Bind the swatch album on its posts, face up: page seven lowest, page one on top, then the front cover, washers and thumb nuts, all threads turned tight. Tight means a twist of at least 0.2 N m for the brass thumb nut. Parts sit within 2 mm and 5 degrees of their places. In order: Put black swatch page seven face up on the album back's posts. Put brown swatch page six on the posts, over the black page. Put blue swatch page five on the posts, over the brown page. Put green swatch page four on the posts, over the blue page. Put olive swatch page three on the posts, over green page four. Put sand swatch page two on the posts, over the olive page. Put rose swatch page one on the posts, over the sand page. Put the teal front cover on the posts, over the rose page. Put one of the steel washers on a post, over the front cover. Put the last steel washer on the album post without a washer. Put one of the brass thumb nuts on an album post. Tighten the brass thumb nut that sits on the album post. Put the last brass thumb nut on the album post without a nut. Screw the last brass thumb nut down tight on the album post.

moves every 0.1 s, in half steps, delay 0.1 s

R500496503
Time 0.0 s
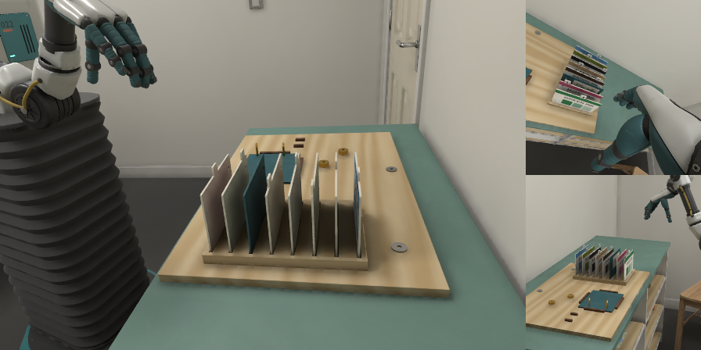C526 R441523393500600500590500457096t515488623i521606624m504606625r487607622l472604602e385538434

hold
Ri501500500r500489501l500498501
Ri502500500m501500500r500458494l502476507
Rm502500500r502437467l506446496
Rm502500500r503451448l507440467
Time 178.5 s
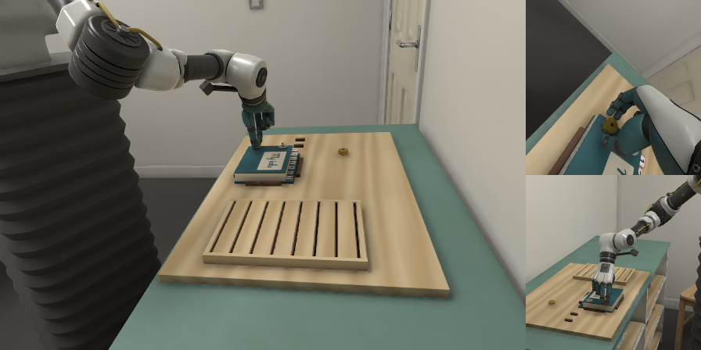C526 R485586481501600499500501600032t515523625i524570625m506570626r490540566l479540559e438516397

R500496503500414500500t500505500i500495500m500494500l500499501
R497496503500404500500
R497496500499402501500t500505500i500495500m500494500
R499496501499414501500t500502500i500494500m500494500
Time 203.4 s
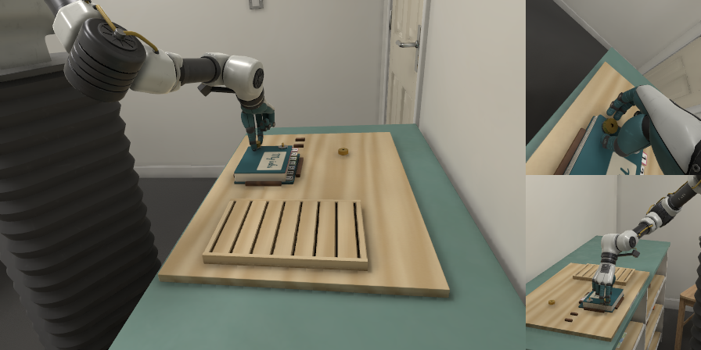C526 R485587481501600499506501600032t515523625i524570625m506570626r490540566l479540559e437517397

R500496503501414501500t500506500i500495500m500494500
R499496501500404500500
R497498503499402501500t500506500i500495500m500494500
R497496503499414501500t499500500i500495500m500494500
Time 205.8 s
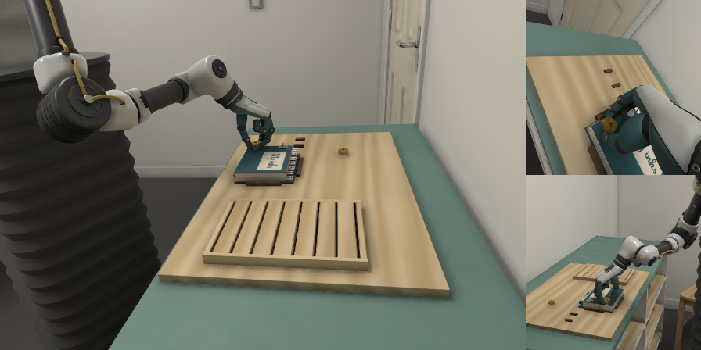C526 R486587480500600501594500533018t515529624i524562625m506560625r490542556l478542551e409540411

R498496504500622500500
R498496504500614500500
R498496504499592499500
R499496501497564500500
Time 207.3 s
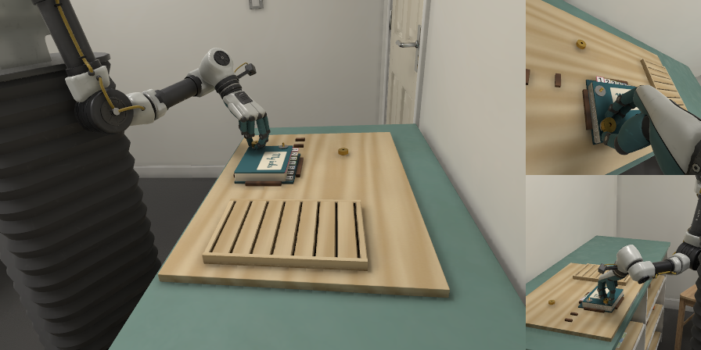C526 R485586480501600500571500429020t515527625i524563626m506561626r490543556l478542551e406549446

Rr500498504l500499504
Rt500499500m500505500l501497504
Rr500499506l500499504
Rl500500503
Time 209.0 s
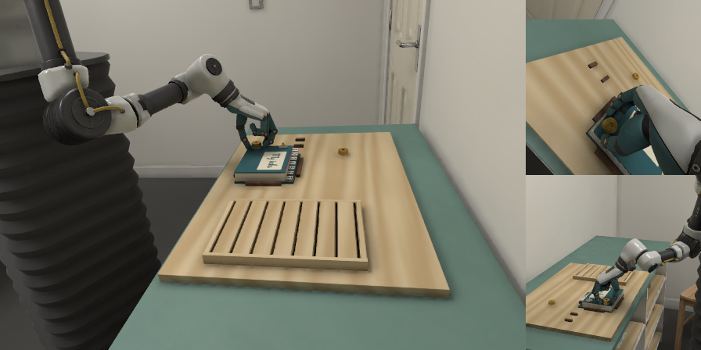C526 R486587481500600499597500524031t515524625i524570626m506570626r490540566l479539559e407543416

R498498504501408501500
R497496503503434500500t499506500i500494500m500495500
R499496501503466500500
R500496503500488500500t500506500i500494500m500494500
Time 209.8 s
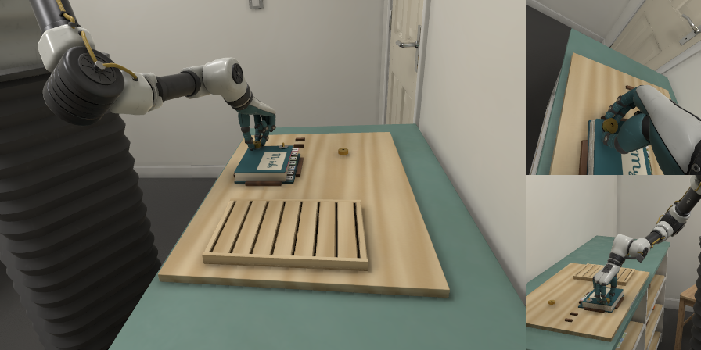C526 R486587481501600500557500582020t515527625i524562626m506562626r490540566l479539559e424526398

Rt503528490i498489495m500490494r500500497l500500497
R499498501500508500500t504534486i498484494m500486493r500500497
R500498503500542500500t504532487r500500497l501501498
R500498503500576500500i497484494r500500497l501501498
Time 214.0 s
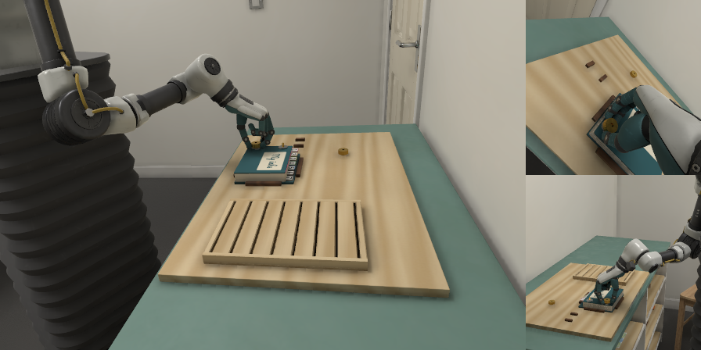C526 R486587481500600500600500509019t515528625i525562626m506563626r490540566l479539559e405545420

Rt504532487i497483494m499485493r500500497l501500497
Rr500500497
R500496500500530500500m500485493r500500497l501501498
R500498500500578500500r500500497l501501498
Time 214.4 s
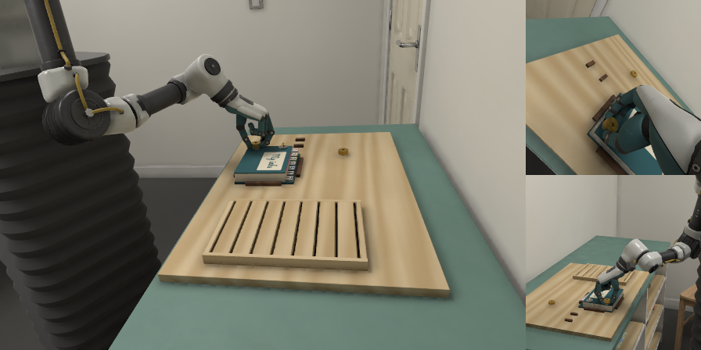C526 R485587481500600500600500509016t515531624i524561625m506562625r490540563l479539556e405545420

R500498500500610500500m499485493r500500497l500500498
R500498500500620500500t508531487r500501497l500500498
R499496499497592500500
R496496498497546500500t516531487m499483492r500501498l500501498
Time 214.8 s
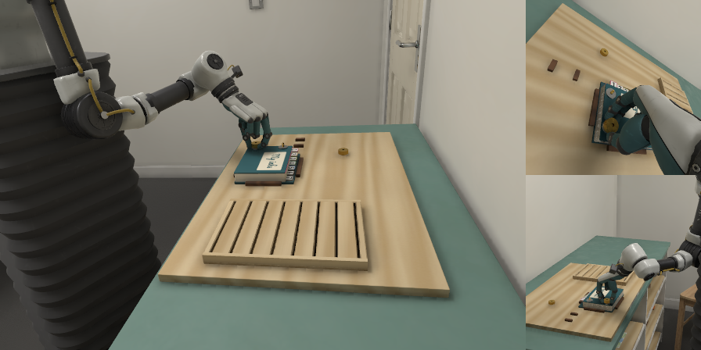C526 R486587481501600501578500438014t505532623i524558625m506563625r490541559l479540553e406549445

Rt518531487r500501498
hold
Rt517530489i497487495l500501499
Rt509515496i498494498m498492497
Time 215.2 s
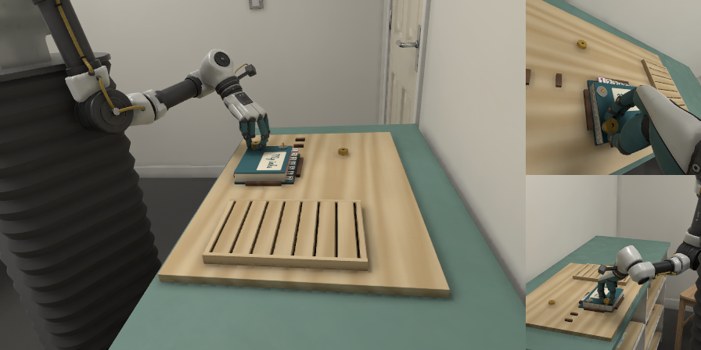C526 R486587480501600500571499430014t506532623i524559625m508562625r490542557l479541552e406549446

Rt499500500i499500500m499500500r500500501l500500501
Rt499498500i500502500m500502500l500499501
R497496500t500496500i500504500m501504500
Rt504493500i500509500m500508500r500500502l501499502
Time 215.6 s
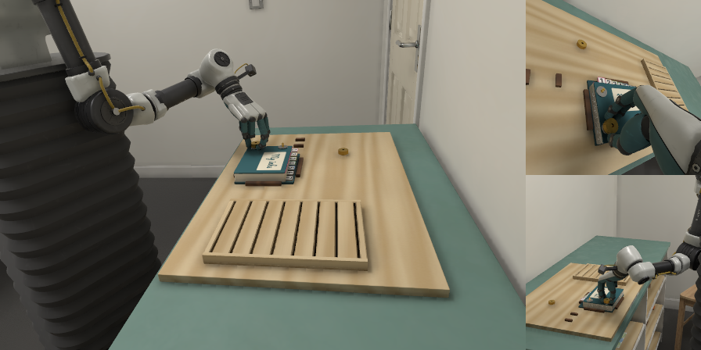C526 R486587480501600500571499429019t505529623i525561625m507564625r490542557l478541552e406549446

Rt507494501i500510500m499506500l501498503
Rt507497501i499506500m499502500r500499506l501499505
Rt505500501
Rt503501500i499499500r500499505l500500503
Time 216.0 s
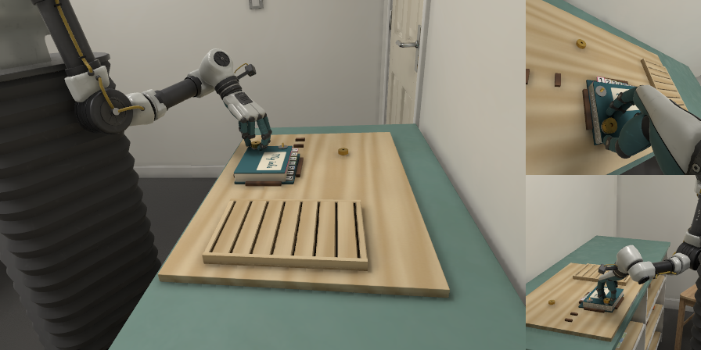C526 R485587480501600500571499429032t512523624i524571625m507570625r490541562l479539556e406549446

Rt502500500i500499500l500500502
hold
Rt501500500l500500501
hold
R499498501500486500500
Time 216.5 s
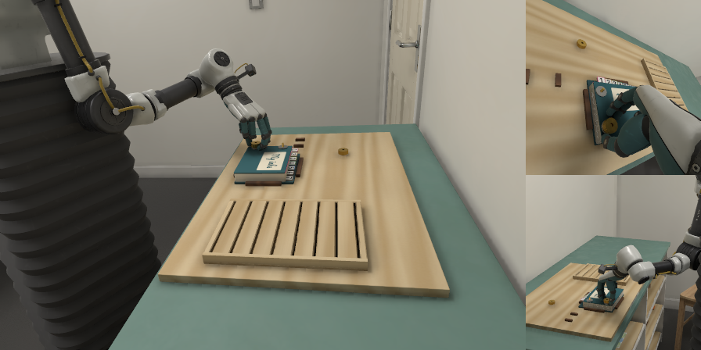C526 R486587480501600500571499429031t514524624i524570625m507570625r491540566l479539559e406549446

R499498501500462500500
R499498501500430500500
R499498501500402500500
R499496501500400500500
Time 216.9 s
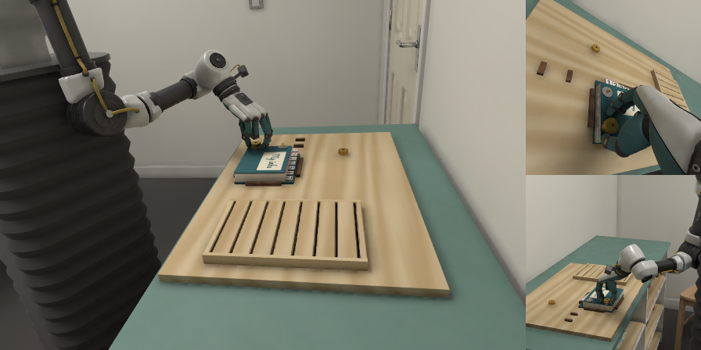C526 R486587481500600500587500450031t515524624i524570625m507570625r491540566l479539559e404549439

R496496501500418500500t500501500i500499500m500499500
R497496503500448500500t501500500i500495500m500495500
R498498504501478499500t501500500
R498498504501494499500t500499500i500495500m500495500
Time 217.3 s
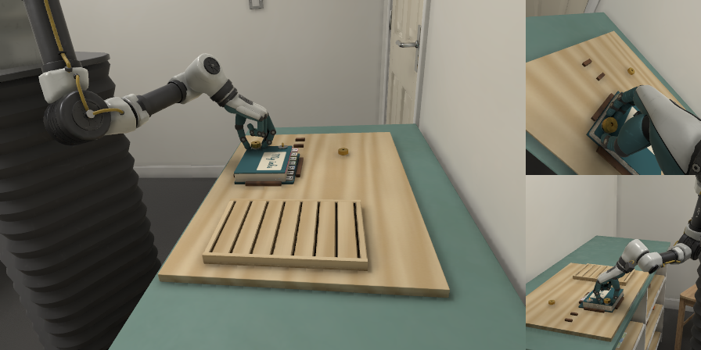C526 R485587480500600500600500508028t515524624i524567625m507567625r491540566l479539559e404545421

R500498503i500495500m500495500
Ri500495500m500499500
Ri500495500
Rt500501500i500499500m499498499
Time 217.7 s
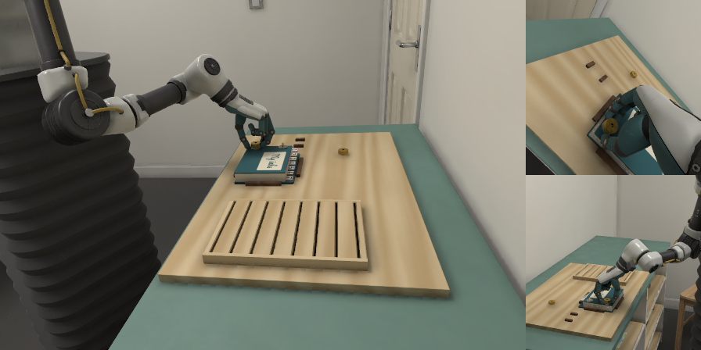C526 R486587481501600500600499509024t515523624i524562626m507564626r491540566l479539559e405545420

Rt501514497i499494497m499492497r500500499l500500499
Rt502526492i498488495m499487494r500500497l501500497
Rt503530489i497485494m499484493
Rr500500497l501501497
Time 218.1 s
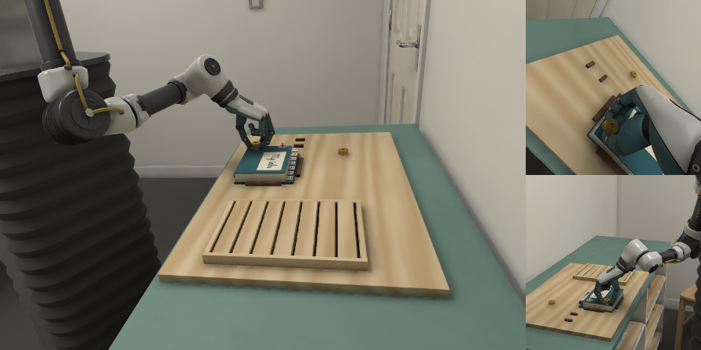C526 R486587481501600500600499509016t516529623i524559625m506561625r491540563l479539557e405545420

Ri497485494m500484493r500500497
R499496501500530500500l500500498
R500498500500578500500r499500497l500500498
R499498501499610501500t503528489l500500498
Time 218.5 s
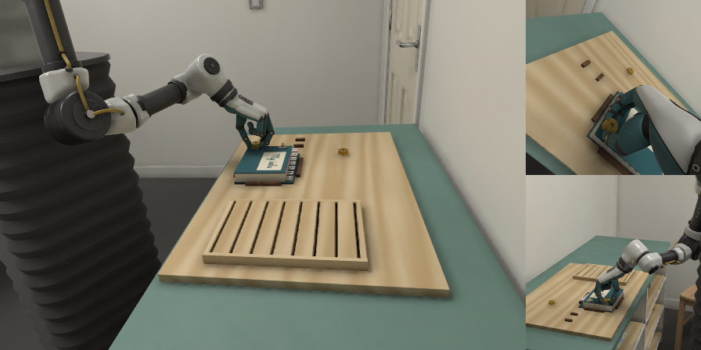C526 R486587481501600501599500485016t513529623i525558625m507562625r490540560l479540554e403547428

R497498500499620501500t506528489r500501497l500501498
R497496497499592501500t511528489i496487495m497482491l500501498
R496496496497546500500t515527490m497480491
Rt519527490i497490496r499501499l500501499
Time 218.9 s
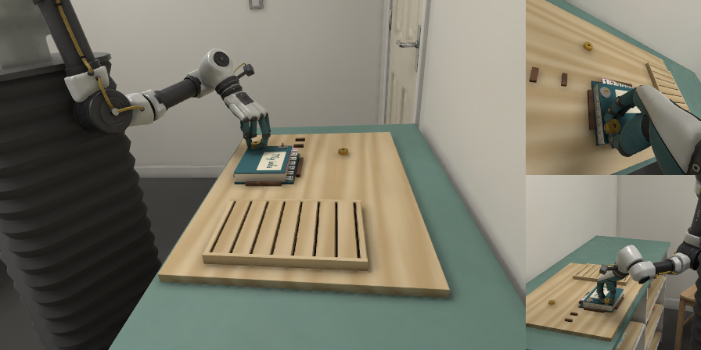C526 R486587481501600500572499430013t504531622i524555624m505563625r491541557l478541552e406549446

hold
Rt518527490m500482491
Rt509513497i498495498m500491496
Rt498500500i499500500m499500500r501500500
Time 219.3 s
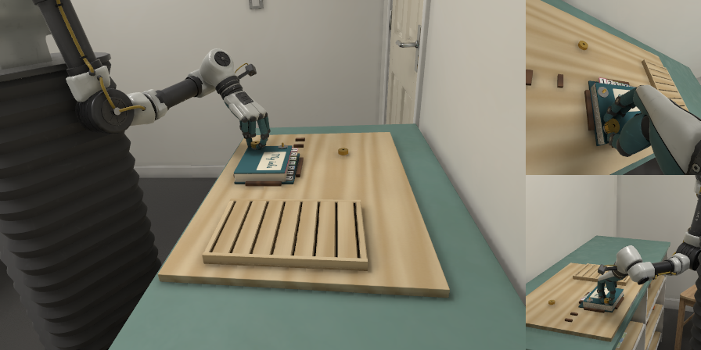C526 R486587481501600500571499430014t506531623i525556624m507563626r490541557l478541551e406549447

Rt498498500i499502500m499502500
Rt499496500i500503500m499504500
Rt504493500i500509499m500507499r500499502l500499501
Rt507495501i500511499m500505499r500499504l501497503
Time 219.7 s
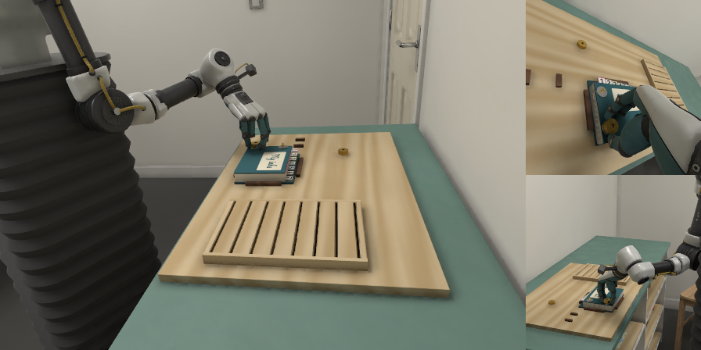C526 R486587480501600499571499429021t504527623i525561625m505566626r491541557l478541551e406549447

Rt508498501i499510500l500498505
Rt506500501i499504501m501500500r499500506l500499503
Ri499500501l500500502
Rt502500501r500500504l501500502
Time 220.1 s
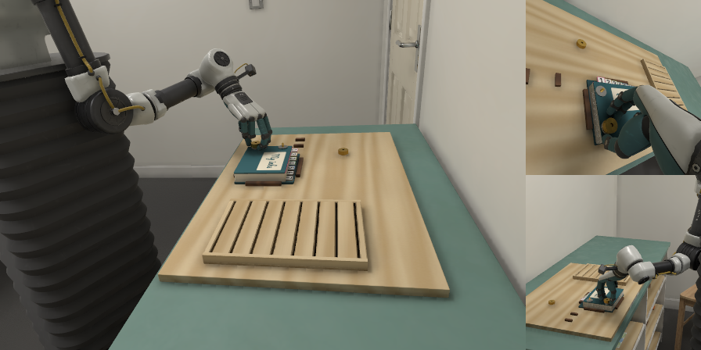C526 R486587480500600499571499429032t513524624i524571625m506570625r490540564l478539556e406549446

Rr500500502
Rl500500502
Rl500500502
R499498501500486500500
R497498500500462500500
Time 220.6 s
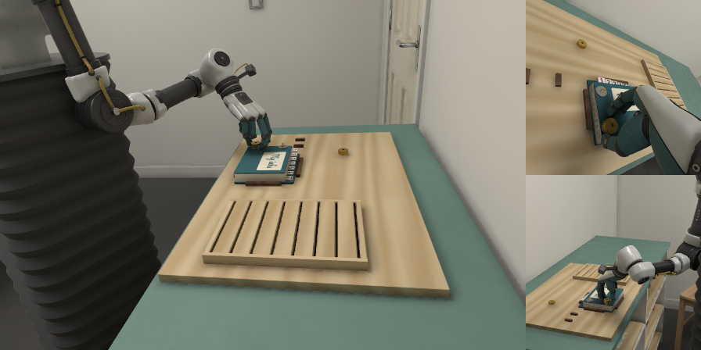C526 R486587480500600499573499432032t514523625i524570625m506570625r490540566l479539559e406549446

R497498500500430500500
R497498500500400500500
R497496500500400500500
R497496500501418499500t500502500i500499500m500499500
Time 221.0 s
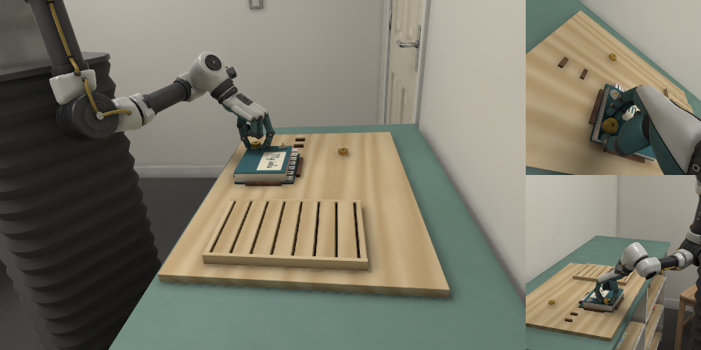C526 R485587480500600499599500486031t515524625i524570625m506570625r490540566l479539559e403547428

R500496503501450499500t500506500i500495500m500495500
R500498503500476500500
Rt500506500i500495500m500495500
Rt500500499i500495500m500495500
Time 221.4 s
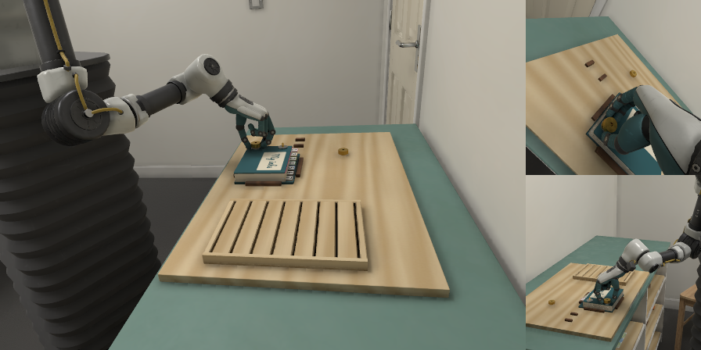C526 R485587480501600500600499509023t515527625i524566625m506565625r490540566l479539559e404545420

Ri500495500m500495500
Rt501503499i500499500m499500500
Rt502517496i499495498m500495497r500500499l500500499
Rt503528491i498490496m499490495r500500497l501500498
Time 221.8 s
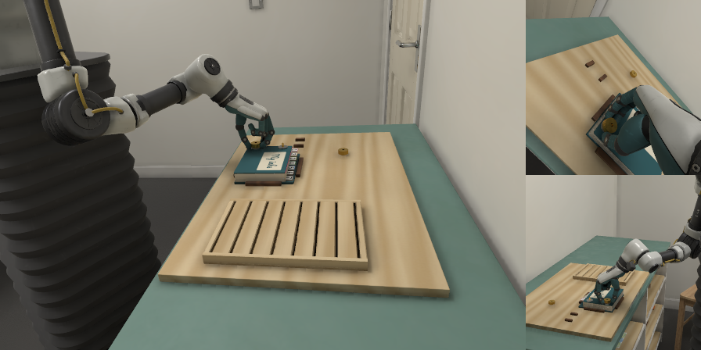C526 R486587480501600500600499509020t515527624i524563626m506563625r490540566l479539559e405545420

Rt504534486i498486494m499486493l501500497
Rt504532487i498485495r500500497
R500496503500530500500r500500497l501501497
R501496501500578500500i497485495r500500497
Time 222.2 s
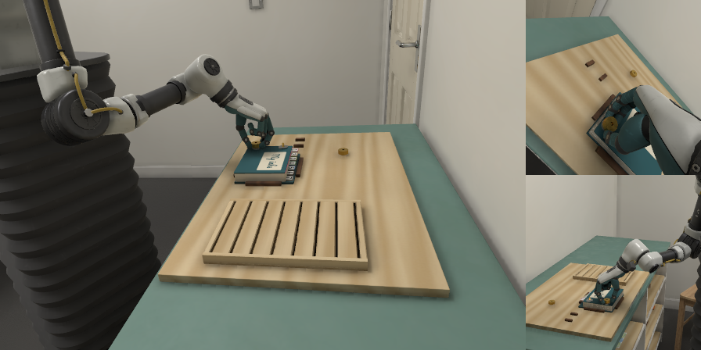C526 R485587480500600500600500507016t513531624i525563625m505562624r490540562l479539556e405545420

R500498503500610500500t505522492i497488495m501491496r500500497l500500498
R499498501500620500500t507524491i496487495r500501497l500500498
R497498500500590500500t510527490i496487495m500487495
R497496497497546500500t513529488i496487495m499484493r500501498l500501498
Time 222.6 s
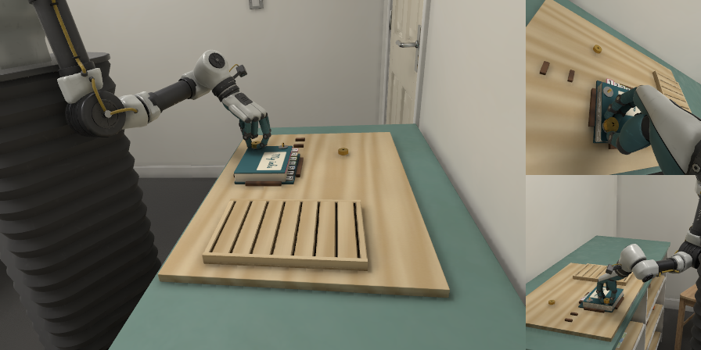C526 R485587481501600500575500434014t507533623i525561624m506562624r490541558l479540553e405549444

Rt515529488i496486495
R497496500500502500500t516529488r500501498l500501499
Ri497484494m500489495l500501499
Rt513528489m500493497
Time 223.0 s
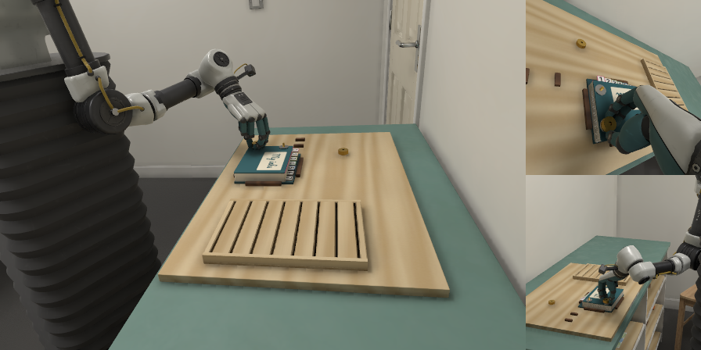C526 R485587480501600500571499430012t510533623i524563625m505557623r490542556l479541551e406549446

Rt506514496i498492497m500497498
Rt499500500i499500500m500501500r500500501l500499501
Rt499497500i499502500m500502500
Rt500495500i499504500m500504500
Rt502492500i499507500m500508501r500499502l500500502
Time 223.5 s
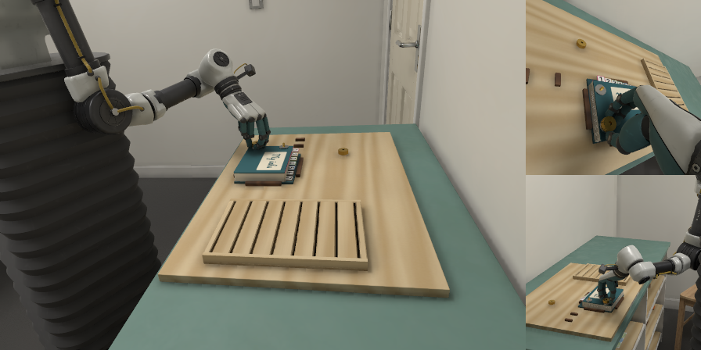C526 R485587480501600500571499430016t509531623i524565625m505559623r490542557l478540552e406549446

Rt504493501m501511502r500497503l501498503
Rt504496501i500502500r500499506l501499505
Rt503499501i500499500m501503501l500500503
Rt502500500r500500503l501499502
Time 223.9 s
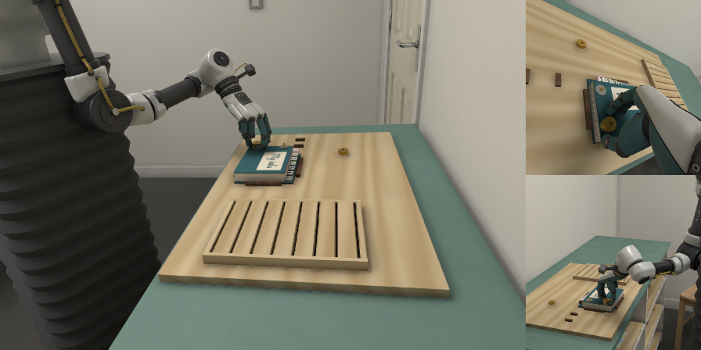C526 R485587480501600500571499429032t513524624i524571625m506570625r491540562l479539556e406549446

Rr500500502l500500502
Rt501500500r500500502
Rl500500502
Rr499500502
R499492501
R499486501t500499500i500501500m500501500
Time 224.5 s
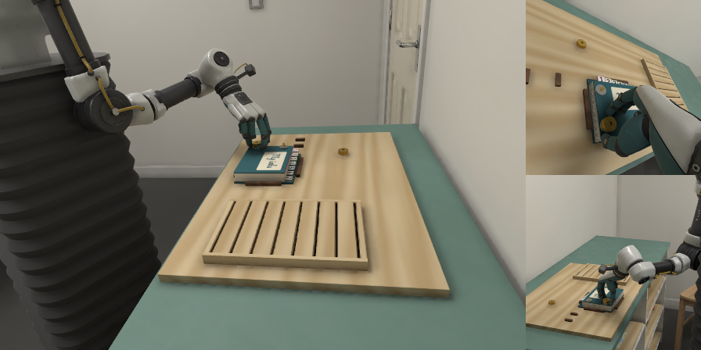C526 R485587480501600500571500429031t515524624i524570625m506570625r490540566l479539559e406549446

R503476500500496500500t500497500i500504500m500504500
R508466500500492500500
R520466498500482500500i500502500m500502500
R531470499500474500500
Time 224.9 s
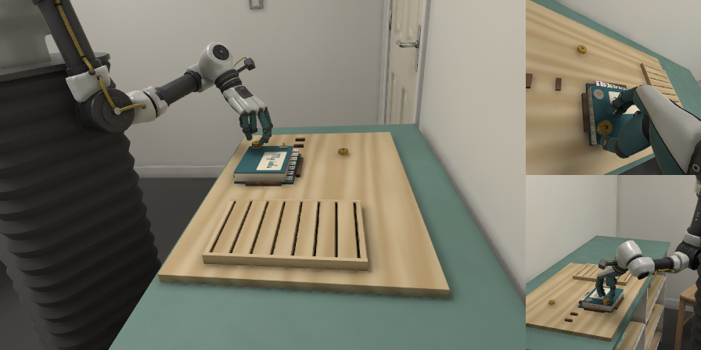C526 R487582480501600500574500432037t515521624i524573625m506573625r490540566l479539559e407549445

R538476498499468501500
R544480498500464500500
R547484498500462500500
R547488498500462500500
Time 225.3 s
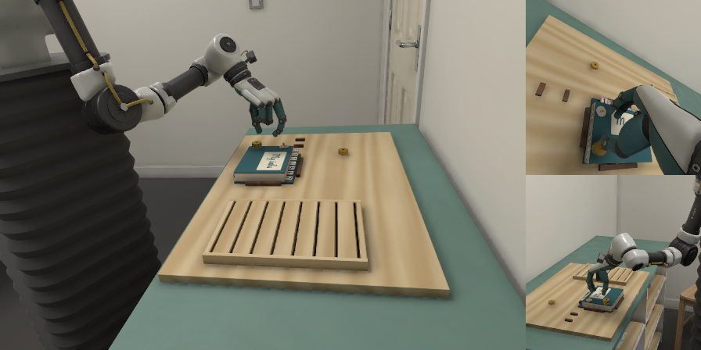C526 R495578479500600500588500452037t515521624i524573625m506573625r490540566l479539559e414547439

R547490498499462499500
R547492498500464497500
R548494497501462499500
R545494497500462500500
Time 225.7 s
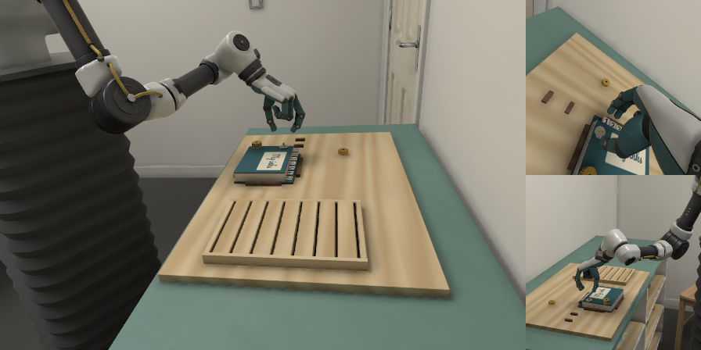C526 R507577479500600500598500481037t515521624i524573625m506573625r490540566l479539559e425542428

R548496497500462500500
R547498498500464500500
R550498498500462500500
R550500498500462500500
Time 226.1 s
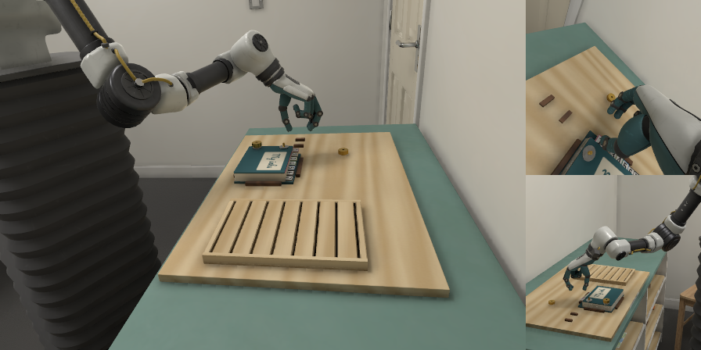C526 R516577478500600500600500505037t515521624i524573625m506573625r490540566l479539559e431537422

R547502498501464499500
R547504498501462499500
R545504497500462500500
R545506497500464500500
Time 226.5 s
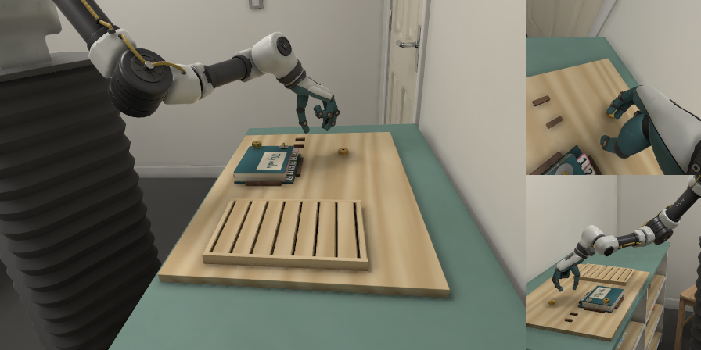C526 R526578477500600500595500532037t515521624i524573625m506573625r490540566l479539559e439531419

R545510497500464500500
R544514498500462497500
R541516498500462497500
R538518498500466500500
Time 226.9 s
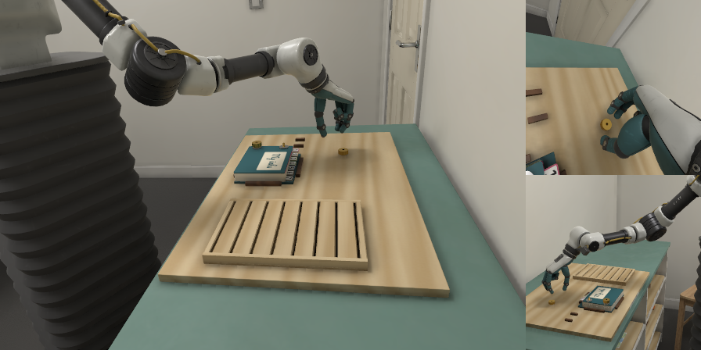C526 R536581477500600500583500556037t515521624i524573625m506573625r490540566l479539559e446527422

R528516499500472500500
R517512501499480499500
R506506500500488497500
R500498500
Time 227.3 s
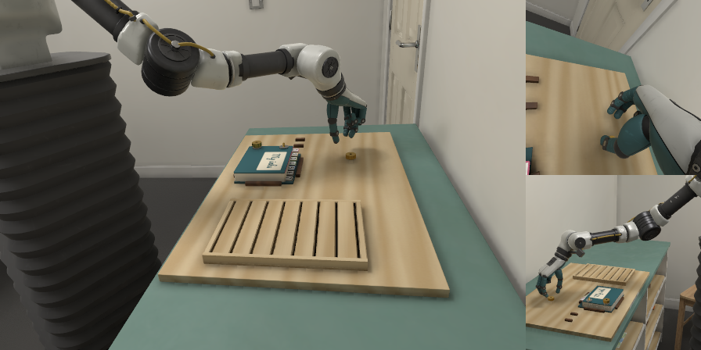C526 R542585476500600500572500570037t515521624i524573625m506573625r490540566l479539559e451524429

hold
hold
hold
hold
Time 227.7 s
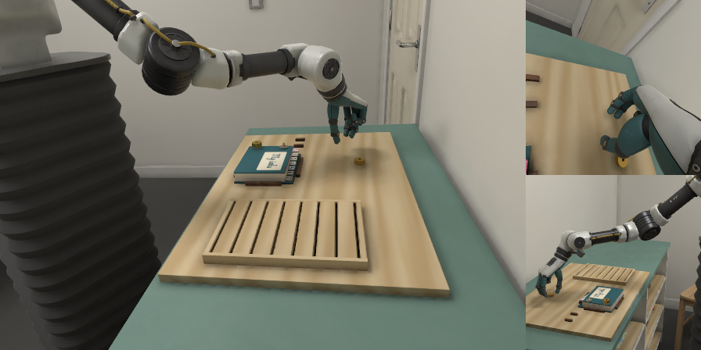C526 R542585476501600500571499571037t515521624i524573625m506573625r490540566l479539559e452524429

R502484493500504500500
R507470480499510501500
R515464460499518501500
R521470443500524500500
R524492435500526500500
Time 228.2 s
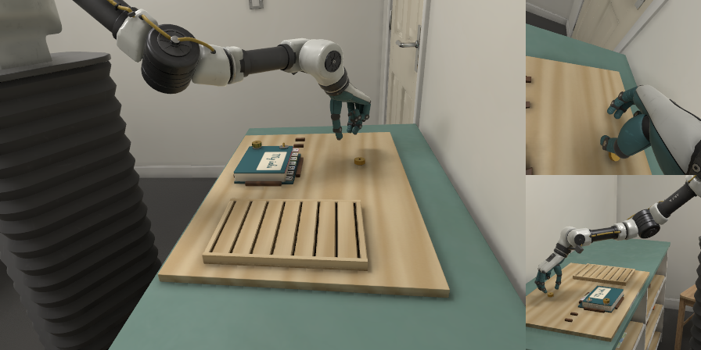C526 R544581472500600499575500566037t515521624i524573625m506573625r490540566l479539559e452522426

R523516439500524500500
R515528457500518500500
R507524478500512500500
R502512493
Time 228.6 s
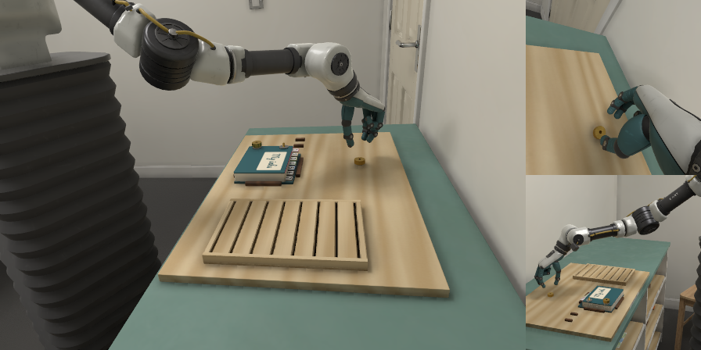C526 R549584459500600500586500552037t515521624i524573625m506573625r490540566l479539559e453520424

hold
R496496501499500499500
hold
hold
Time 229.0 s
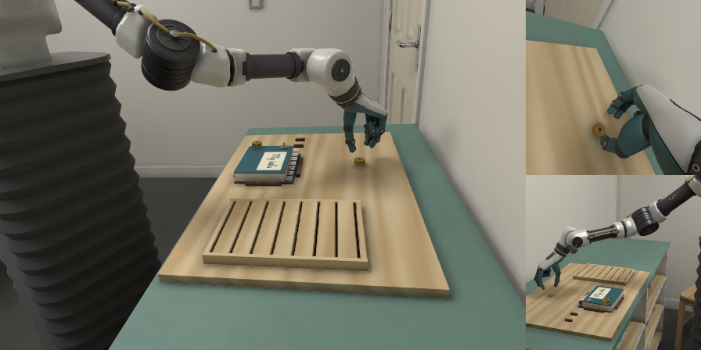C526 R550585459500600500586500550037t515521624i524573625m506573625r490540566l479539559e453521424

hold
hold
R497506500
R496516501
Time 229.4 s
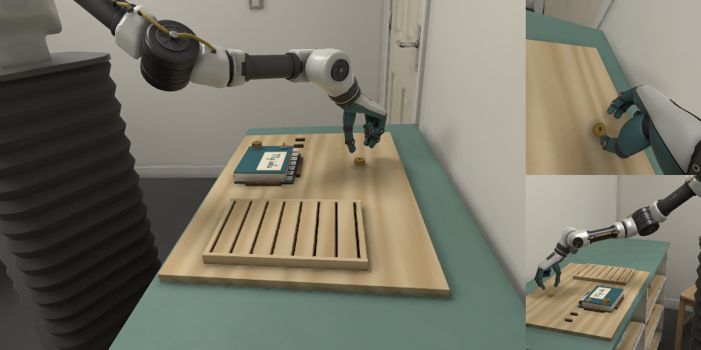C526 R550585459500600500586500550037t515521624i524573625m506573625r490540566l479539559e453521424

R497524503
R497526503
R496528501
R496522501
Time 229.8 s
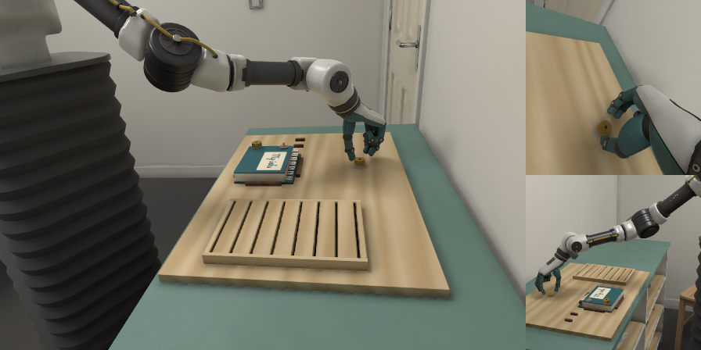C526 R549591459500600500586501550037t515521624i524573625m506573625r490540566l479539559e453522428

R497514500
R497508500
hold
hold
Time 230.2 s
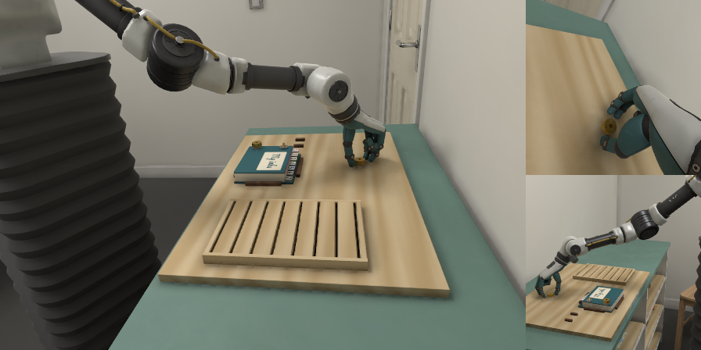C526 R550595459500600500586500550037t515521624i524572625m506573625r490540566l479539559e453523431

Ri500501500
Rt500506500i500495500m500495500
hold
Ri500495500m500495500
R496500501t500506500i500494500m500495500
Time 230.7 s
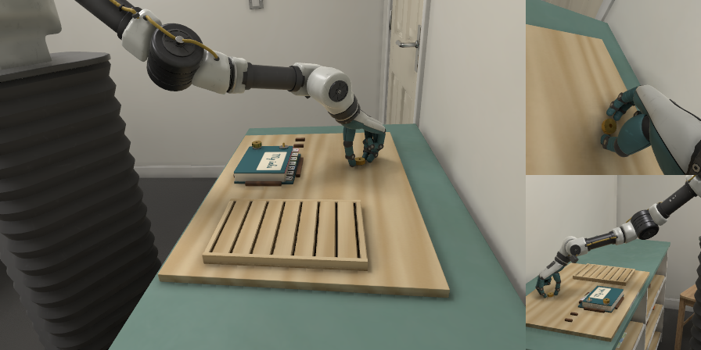C526 R549594459500600500586500550031t515523625i524569625m506569625r490540566l479539559e454523432

Rt500506500i500495500m500495500
Rt500507500i500494500m500495500
R499500501501500499500t500508499i500494500m500495500
Rt500509499i500494500m500495500
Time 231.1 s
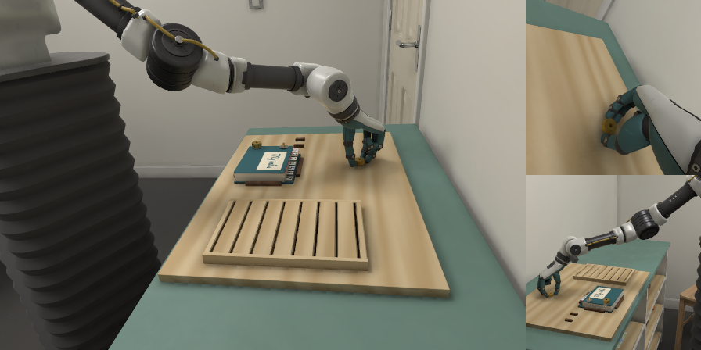C526 R549594459500600500586500550022t514525626i524561626m506562625r490540566l479539559e454523432

Rt501508499i500494500m500495500
Rt501510498i499497499m500498499r500500499
Rt502518495i498495497m499495497r500501498l500501498
Rt502526491i498492496m499492495r500500497l501500497
